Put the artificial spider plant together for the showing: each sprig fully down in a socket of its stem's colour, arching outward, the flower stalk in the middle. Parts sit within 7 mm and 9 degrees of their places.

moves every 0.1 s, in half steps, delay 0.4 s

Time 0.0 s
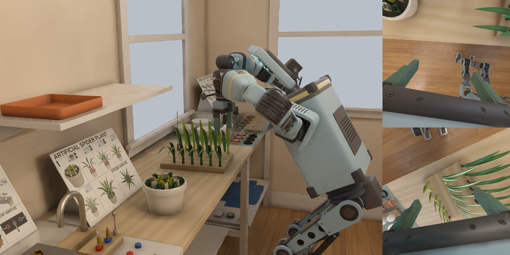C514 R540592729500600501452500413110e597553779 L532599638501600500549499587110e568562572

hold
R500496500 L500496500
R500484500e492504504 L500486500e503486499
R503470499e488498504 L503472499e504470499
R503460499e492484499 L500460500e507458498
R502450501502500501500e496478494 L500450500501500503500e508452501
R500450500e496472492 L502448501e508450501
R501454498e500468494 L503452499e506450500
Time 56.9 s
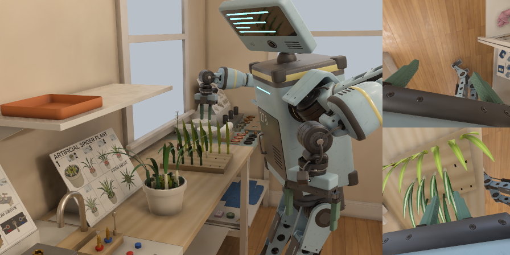C514 R516610738497600497593502463031e593564754 L573616476500600499428501569110e637521484

R498550499
R498560499
R498562499e494502500
R498556499e494506500
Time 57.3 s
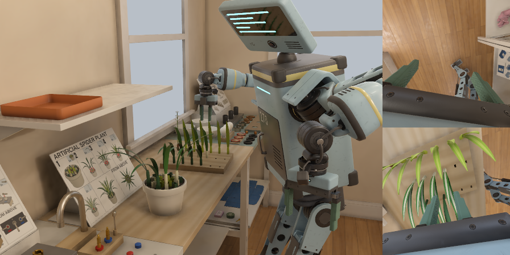C514 R516612738498600498593501463031e593564754 L573616476500600499428500569110e637521484

R498544499e494504500
R500532500
R500518500
R500508500
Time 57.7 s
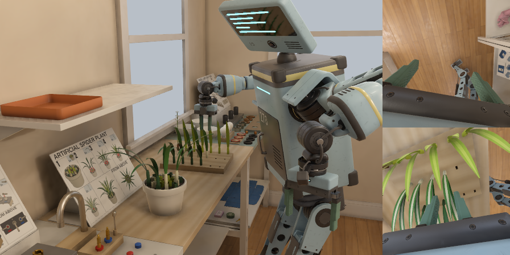C514 R516625738498600497593500463031e592563754 L573616476500600499428501569110e637521484

R500504500
hold
hold
R500500500501500498492
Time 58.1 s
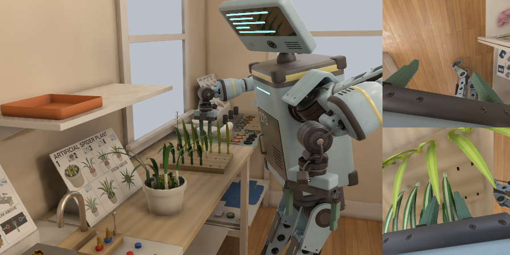C514 R515631738498600497593501463031e591564754 L573616476500600499428500569110e637521484

hold
R500500500500500500492
hold
R500500500500500500493
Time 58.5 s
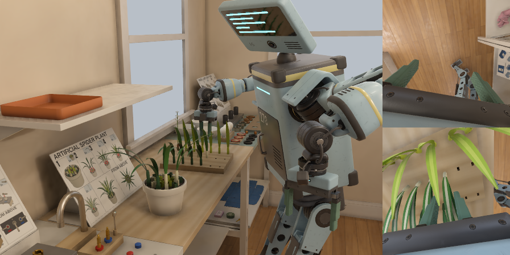C514 R515632738498600497593501463030e591564754 L573616476500600499428501569110e637521484

hold
R500498500
R501492498
R501484498
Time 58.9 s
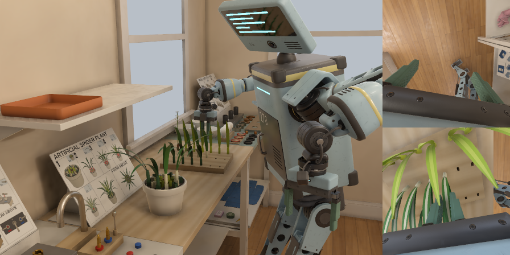C514 R515632738499600497593500463016e591564754 L573616476500600499428501569110e637521484

R500474500
R500468500
R500470500
R500476500
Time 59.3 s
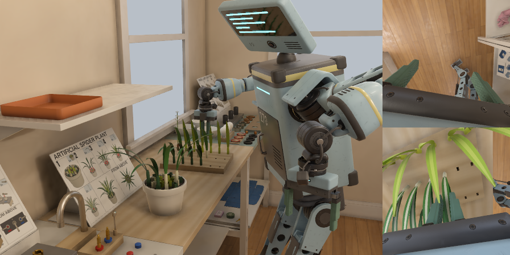C514 R515631738499600498593500463015e591564754 L573616476500600499428501569110e637521484

hold
hold
R500500500
hold
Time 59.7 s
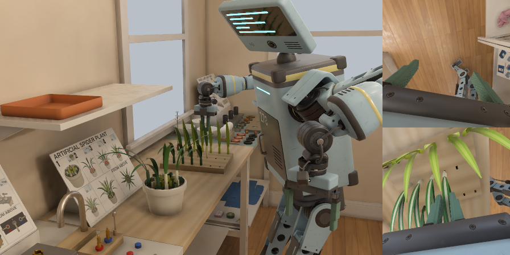C514 R515624738499600498593501463015e592563754 L573616476500600499428501569110e637521484

R501498498
R503494492500492500500
R505486485500482500500
R509480476500472500500
R510478465500460500500e504508499
R514472450499442502500
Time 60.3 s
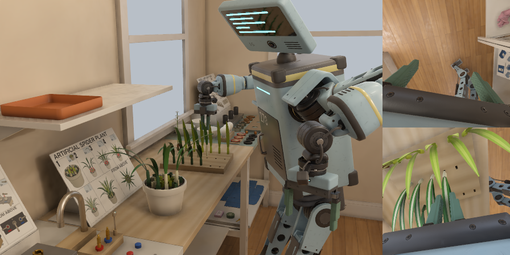C514 R515623738499600498593500463015e592563754 L573616476500600499428501569110e637521484

R516466433499426502500
R517464425500416500500
R514466420499410497500
R506468419498410499500
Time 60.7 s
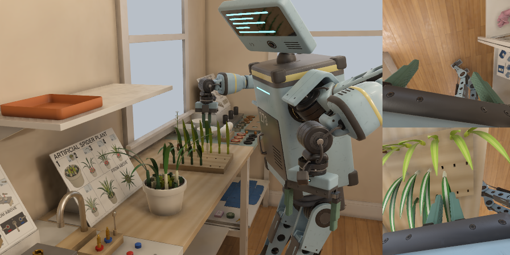C514 R517619733499600498599501483015e592564754 L573616476500600499428501569110e637521484

R500470419498410499500
R495470420500408500500
R491472420500410500500
R484476420498410499500
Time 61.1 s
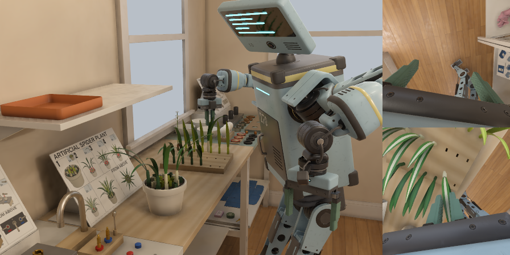C514 R521612717501600497590501544015e588562754 L573616476500600499428500569110e637521485

R478480420498410499500e402474482
R474480420498410499500e400466472
R469480421500408500500
R465486421500408500500
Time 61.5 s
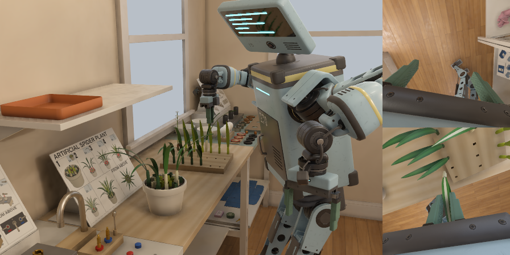C514 R520605699502600499540500592015e573559754 L573616476500600499428501569110e637521485

R460484422498410499500
R458488421498410499500
R458488423500408500500e417476436
R456490422500408500500e423476432
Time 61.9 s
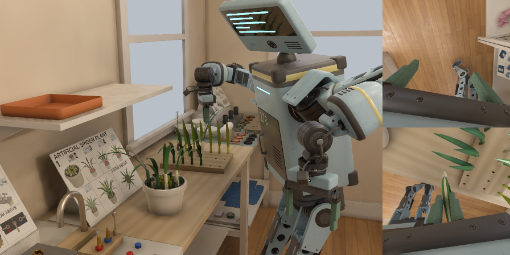C514 R515601681504600501470500596015e550552748 L573616476500600499428501569110e637521484

R452490421499410502500e430484428
R451492423500410500500e437490428
R450490422499408502500
R448496421500408500500
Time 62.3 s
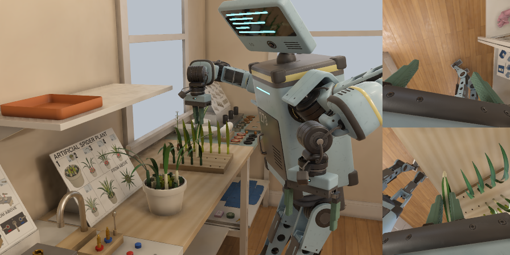C514 R506598664503600503416501554015e529547735 L573616476500600499428501569110e637521484

R446494421499408502500
R446496421499408502500
R445496423499408502500e466498424
R445498423500408500500e470498423
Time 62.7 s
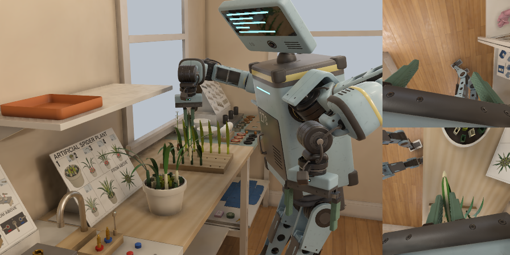C514 R496596648501600505400501495015e515544718 L573616476500600499428501569110e637521484

R443498422499408502500e475504423
R442502419499408502500e480508420
R444502420499408502500e485508418
R444506425497410501500e489510419
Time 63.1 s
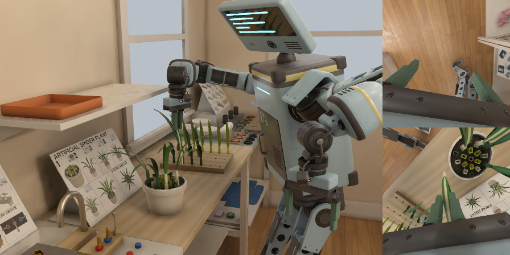C514 R483595628497600504434501425015e505545700 L573616476500600499428501569110e637521484

R447508428497416501500
R454510439499430502500
R464510453499444502500
R475508470499462502500
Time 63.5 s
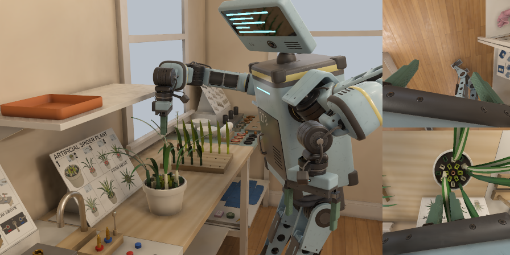C514 R471595611495600501498501400015e501546682 L573616476500600499428501569110e637520484

R485506484499478502500
R494504494
R498502499500498500500
hold
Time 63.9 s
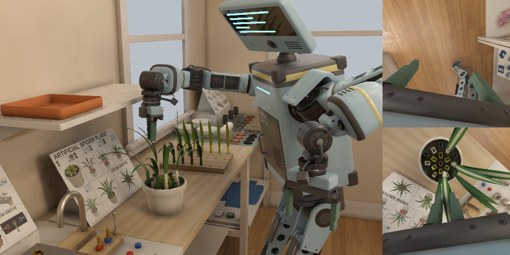C514 R461597597496600498550501414015e500548666 L573616476500600499428501569110e637521484

hold
R500506500
R500514500
R500526500
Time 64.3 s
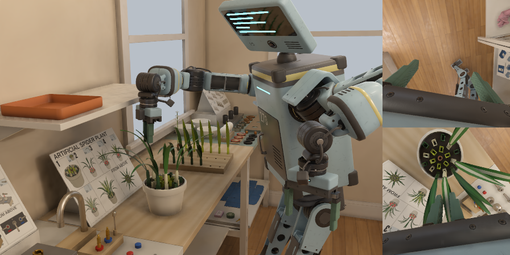C514 R459598594495600497559501419015e500549663 L573616476500600499428501569110e637521484

R498534499
R498534499
R500530500
R502518501
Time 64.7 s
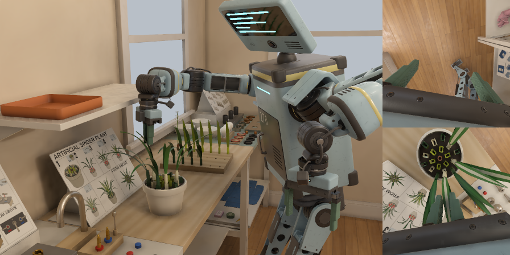C514 R459600594495600497559501419015e500550663 L573616476500600499428501569110e637521484

R500506500
hold
hold
R499504502500500500511
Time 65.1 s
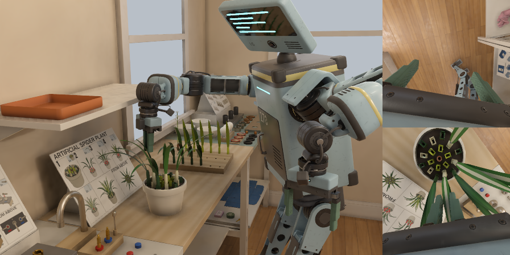C514 R459607594495600497559501419015e500554663 L573616476500600499428500569110e637521484

hold
hold
hold
R501490498
R502478501
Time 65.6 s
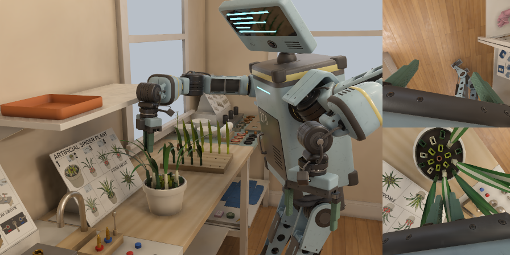C514 R459607594495600497559501419023e500554663 L573616476500600499428501569110e637521484

R503466503500502500500
R506458506500508500500
R512464519500526500500
R517480536500552500500
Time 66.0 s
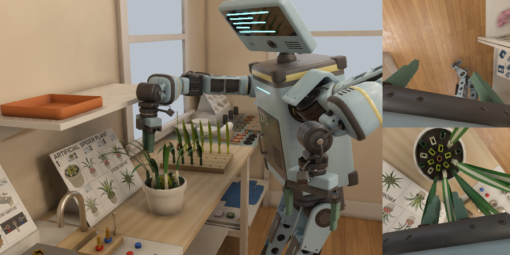C514 R459606594495600497559501419026e500554663 L573616476500600499428501569110e637521484

R525496549501572498500
R528506557501584498500
R529510561500590500500
R529512561500590500500
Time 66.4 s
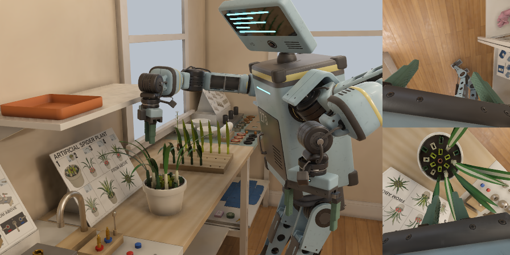C514 R461599597494600498546501411026e500549666 L573616476500600499428500569110e637521484

R529512560501592498500
R529514560501592498500
R529514560501592498500e513498558
R531512560499590497500e515496559
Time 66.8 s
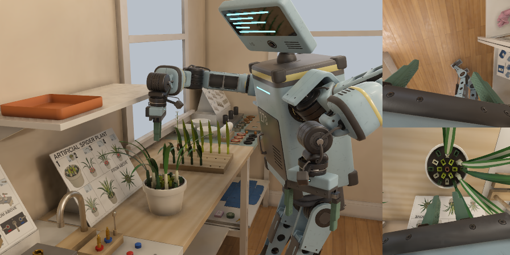C514 R467600610494600501483500401026e500549679 L573616476500600500428500569110e637521484

R532512558498590499500
R529514560498590499500
R529514560498592499500
R529514560498592499500
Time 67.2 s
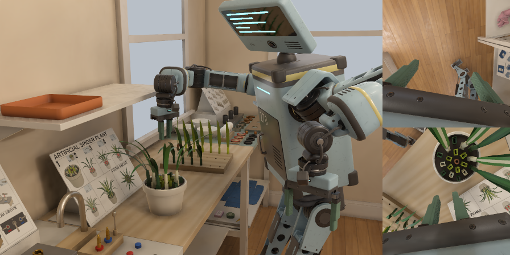C514 R473603624497600504424501436026e502549692 L573616476500600499428500569110e637521484

R528514557498590499500
R528512557500590500500
R528512559500590500505e537500556
R528514559498590499500e541500557
